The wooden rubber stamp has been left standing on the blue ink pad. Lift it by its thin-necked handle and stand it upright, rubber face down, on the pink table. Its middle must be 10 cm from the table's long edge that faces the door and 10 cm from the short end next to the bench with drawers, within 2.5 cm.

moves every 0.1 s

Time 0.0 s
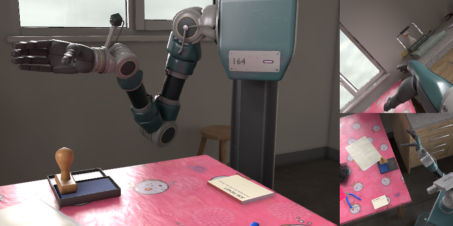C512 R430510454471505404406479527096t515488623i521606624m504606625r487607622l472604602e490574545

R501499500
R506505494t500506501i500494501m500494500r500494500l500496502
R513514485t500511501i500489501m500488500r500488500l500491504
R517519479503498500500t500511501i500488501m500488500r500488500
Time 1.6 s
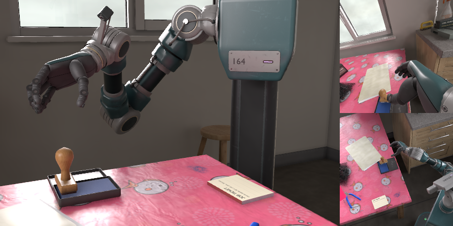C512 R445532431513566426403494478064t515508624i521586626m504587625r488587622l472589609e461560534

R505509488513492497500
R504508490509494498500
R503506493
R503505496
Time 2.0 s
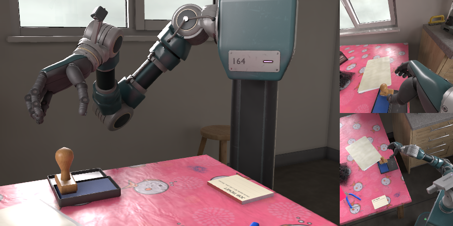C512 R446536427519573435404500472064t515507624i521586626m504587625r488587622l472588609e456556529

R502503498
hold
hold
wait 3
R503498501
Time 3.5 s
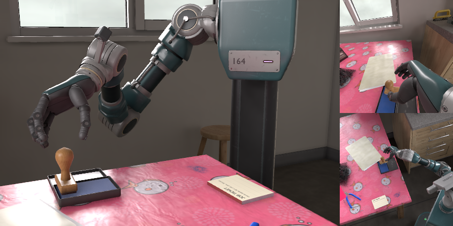C512 R449547418519573435404500472054t515513625i521583626m504583625r488581622l473584610e461560526

R507520483t500504500i500495500m500495500r500495500l500499499
R505514488500501500500m500495500r500495500l500497499
R503509492t500504500i500495500m500495500l500496500
R503504496500500500500t500502500i500498500m500499500
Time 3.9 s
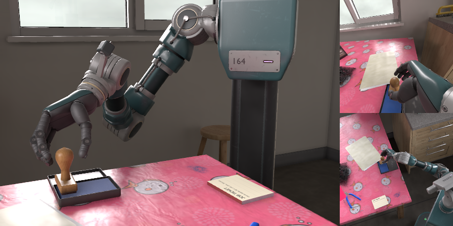C512 R451552413519573434404500472044t515518625i521577626m504576625r488576622l473579609e465562522

Rt500506499i500496499m500498499
Rt500501500i500498500m500499500
Rt500504500i500496500m500498500
Rt500501500i500498500m500498500r500497500l500498500
R500501500t500507500i500493500m500493500r500491500l500492500
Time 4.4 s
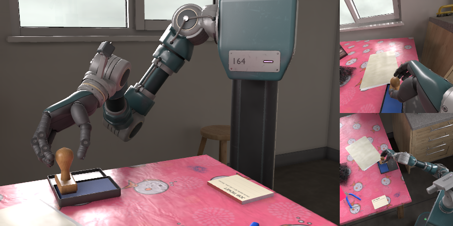C512 R451553413519573434404500472037t515522624i521573625m504575625r488575622l473577609e465562522

R499502499t500504500i500495500m500489500r500489500l500489500e496498502
Rt500504500i500495500m500495500r500495500l500496500
R500498500t500503500i500495500m500495500r500496500l500496500
R501493501t500501500i500499500m500499500r500496500l500496500
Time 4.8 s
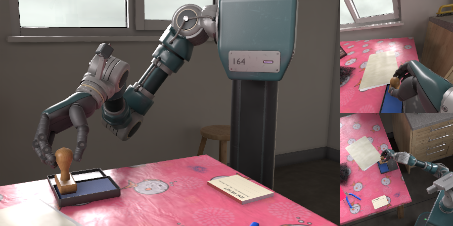C512 R450553413519573435404500472027t515525625i521568626m504566625r488566622l473568609e464562523

R501486501t500506498i500497499
R502481501t501510497i500496498m500498499
R501481500t501511497i500495498
R501488500i500493499m500496499r500499500l500498500
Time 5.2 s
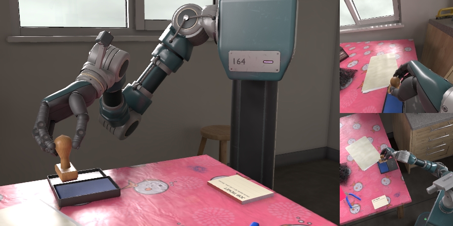C512 R451548413519573434404500472024t515527624i521568625m504566625r488562622l472564609e462560520

hold
Rl500499500
R501499501
R502499502500499500500
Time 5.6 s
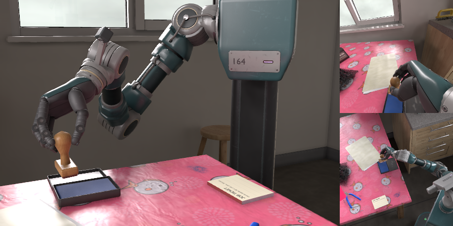C512 R450546413519573434404500472024t515528624i521567626m504565626r488561622l472563609e462560519

R509497505500496500500
R518496509500492500500
R527495513499487501500
R533495516499483501500
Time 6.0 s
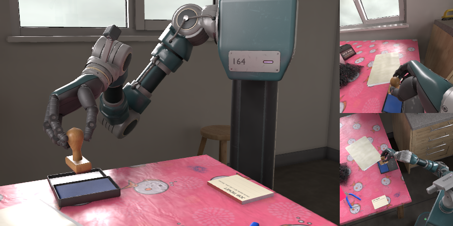C512 R455545415524573436406500465024t515528624i521567626m504565626r488561622l472563609e462560523

R535495518499482501500
R536496518500482501500
R537497518500481501500
R537498518499481501500e494494520
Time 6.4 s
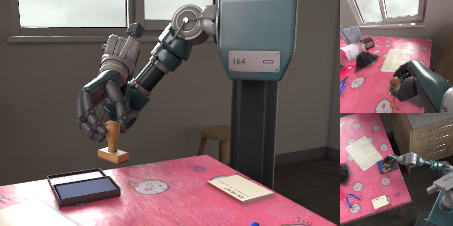C512 R472543424540573445421498439024t515528624i521567626m504565626r488561622l472563609e460559531

R536499518499482500500e494494520
R536500518499482500500
R537500517499482500500
R537501517499481501500
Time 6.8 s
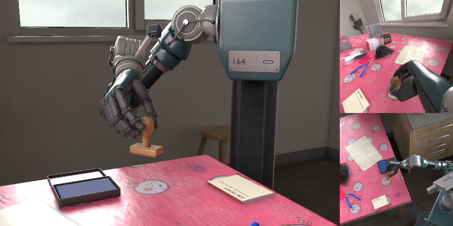C512 R488543431553573457440497420024t515528624i521567626m504565626r488561622l472563609e458557538

R537504517500481501500
R536507517500482501500
R534510516499483500500
R530513514499484500500
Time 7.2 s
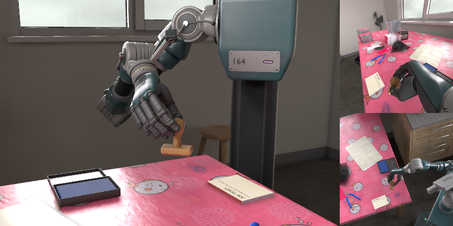C512 R503546439561573471462495407024t515528624i521567626m504565626r488561622l472563609e458556542

R523517511500488501500
R516519507500492501500
R509518504
R504515502
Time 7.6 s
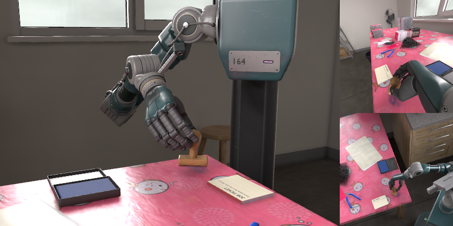C512 R510553442564574479475495403024t515528624i521567626m504565626r488561622l472563609e460557546

R502511501
R502506500
R501503500
Rt501508499i499493498m500496498
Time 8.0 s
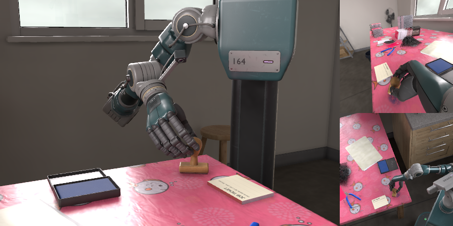C512 R511557443564574479475495403024t515528624i521567626m504565626r488561622l472563609e461558548

hold
hold
hold
R501500500t500510498
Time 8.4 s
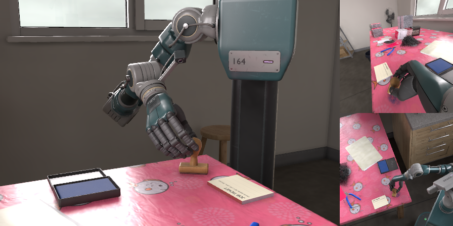C512 R510557443564574479475495403024t516527624i521567625m504565625r488561622l472563609e461557548

R501501500
hold
R501499501
hold
hold
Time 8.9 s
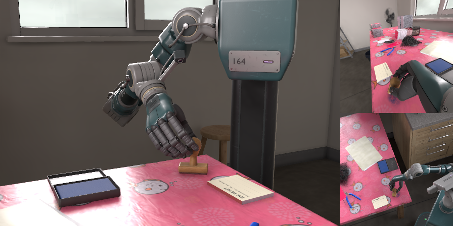C512 R510557443564574479475495403024t516527624i521567625m504565625r488561622l472563609e461557548

R502500500
hold
hold
R501499501t500507498i500495499m500498499
R500499501t500502500i500499500m500499500
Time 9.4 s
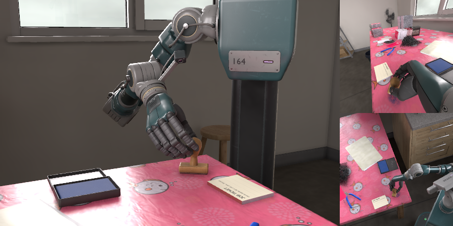C512 R510557443564574479475495403024t516527624i521567625m504565625r488561622l472563609e461557548

Rt500499500i500501500m500501500r500501500l500501500
Rt500499500i500501500m500501500r500502500l500502500
Rt500498500i500502500m500502500r500503500l500503500
Rt500498500i500503500m500503500r500503500l500503500
Rt500494500i500506500m500507500r500508500l500508500
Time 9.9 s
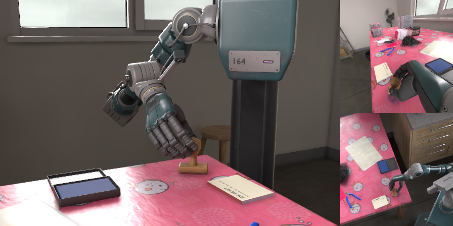C512 R510557443564574479475495403029t515524625i521570626m504567625r488564622l472566609e461557548

R501498500t500490500i500510500m500512500r500512500l499516500
R500494501t500486500i500513500m500514500r500518500l499518500
R498489502t500490500m500511500r500514500l501512500
R496480502500497500500l501506499
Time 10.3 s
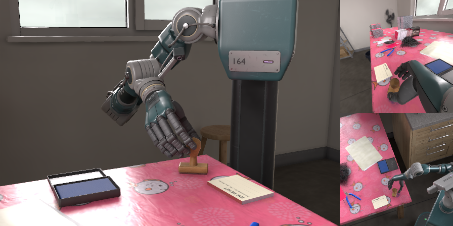C512 R510555443564574479475495403057t515511625i521583626m504582625r488582622l472585610e460556548

R494472501500495500500
R493465501500492500500
R494461502500490500500
R495464502500490500500
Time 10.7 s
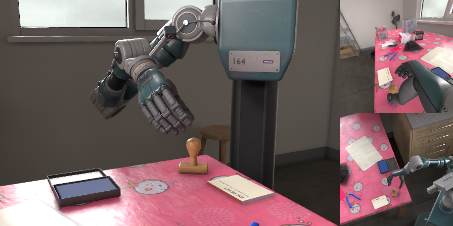C512 R507544444566574485483495402060t515509625i521584626m504584625r488584622l472587609e451549541

R497471501500493500500
R499484501499496500500
R501494501
hold
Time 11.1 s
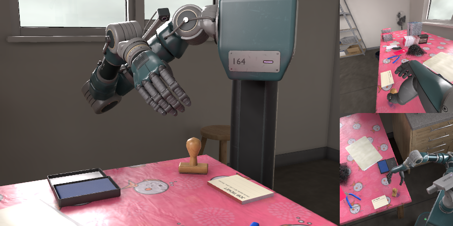C512 R505534444567574491492495400060t515509625i521585626m504584625r488584622l472587609e447545537

R501500500
hold
hold
hold
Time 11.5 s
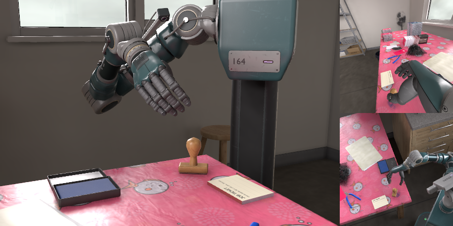C512 R505534444567574491492495400060t515509625i521585626m504584625r488584622l472587609e447545537

hold
hold
hold
hold
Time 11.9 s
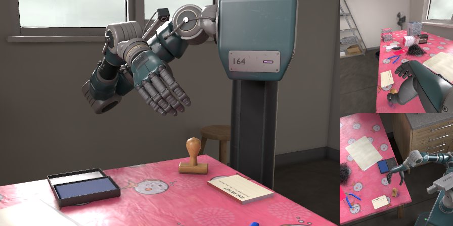C512 R505534444567574491492495400060t515509625i521585626m504584625r488584622l472587609e447545537

done
